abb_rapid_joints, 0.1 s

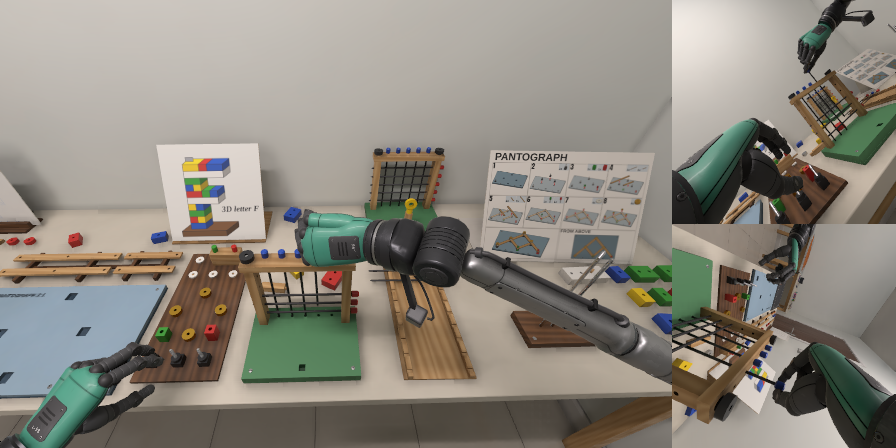R joints 47 44 -57 124 48 -32 -63, 479 39 1039, 87 33 -36, -35 94 0, 1, tips 16 35 125, 16 58 126, 7 44 66, -10 42 60, -21 40 54. L joints -37 2 36 120 112 -56 -93, 320 305 873, 67 -34 -66, -58 31 -75, 36, tips 19 -16 126, 21 -67 126, 4 -67 125, -9 -33 68, -20 -33 62. Torso joints 289. Base. Head 0 35. Camera 123 0 1354, 77 0 -64, 0 -100 0
T_ROB_R: MoveAbsJ [47.4,43.6,-56.7,124.1,47.9,-32.5,-63.3], vmax, fine, tool0;
T_ROB_R: g_MoveTo 1.2;
T_ROB_R: Set_thumb [15.6,34.8,124.6];
T_ROB_R: Set_index [16.1,57.9,125.6];
T_ROB_R: Set_middle [6.8,44.0,66.4];
T_ROB_R: Set_ring [-10.2,41.6,59.6];
T_ROB_R: Set_little [-21.3,40.3,53.6];
T_ROB_L: MoveAbsJ [-37.1,2.0,35.6,120.2,112.0,-56.4,-93.2], vmax, fine, tool0;
T_ROB_L: g_MoveTo 35.8;
T_ROB_L: Set_thumb [19.3,-16.5,126.3];
T_ROB_L: Set_index [21.2,-67.3,125.9];
T_ROB_L: Set_middle [3.5,-67.2,125.0];
T_ROB_L: Set_ring [-9.4,-33.0,67.6];
T_ROB_L: Set_little [-19.8,-33.2,61.9];
Set_torso [289.3];
Set_base [0.0,0.0,0.0];
Set_head [0.1,35.3];

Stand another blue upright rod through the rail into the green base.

T_ROB_R: MoveAbsJ [45.7,43.6,-57.7,123.1,46.5,-30.5,-64.1], vmax, fine, tool0;
T_ROB_R: g_MoveTo 0.0;
T_ROB_R: Set_thumb [16.8,41.3,122.7];
T_ROB_R: Set_index [17.2,51.6,124.4];
T_ROB_R: Set_middle [6.8,43.9,66.2];
T_ROB_R: Set_ring [-10.5,41.9,59.6];
T_ROB_R: Set_little [-20.7,40.4,53.0];
T_ROB_L: Set_thumb [19.4,-16.3,126.3];
T_ROB_L: Set_index [21.2,-67.1,125.8];
T_ROB_L: Set_ring [-9.8,-32.6,66.8];
T_ROB_L: Set_little [-18.8,-33.5,62.1];
Set_base [0.1,0.0,0.0];
